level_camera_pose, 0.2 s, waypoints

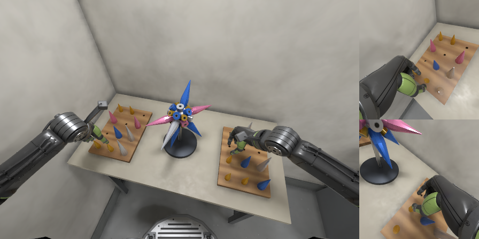R 204 569 306, -26 96 -9, -4 8 100, 16, tips 15 25 124, 15 68 126, 6 43 74, -10 40 66, -22 39 60. L -303 551 336, 26 96 4, 71 -17 -68, 16, tips 15 -25 124, 15 -69 125, 6 -43 74, -10 -40 66, -21 -39 60. Base. Head 0 52. Camera 1418, 0 79 62, 100 0 0
R551642327474596491496508600016t500500500i500500500m500500500r500500500l500500500 L424638334526596504571483432016t500500500i500500500m500500500r500500500l500500500 B500500500 E500500

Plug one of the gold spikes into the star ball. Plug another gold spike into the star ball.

R553645323488599497494502600016m500501499l500500499 L424643335512599504567495426016i501500500
